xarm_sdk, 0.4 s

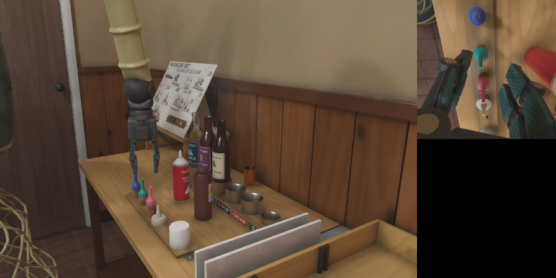R 557 -299 137, 0 0 -100, 98 -22 0, 48. Camera 364 -1266 481, 37 89 -26, 92 -38 -1
arm.set_servo_cartesian([557.4, -299.0, 137.2, 179.7, -0.1, 77.3])
arm.set_gripper_position(361)

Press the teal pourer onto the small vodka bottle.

arm.set_servo_cartesian([546.8, -292.1, 129.0, 179.6, -0.1, 77.8])
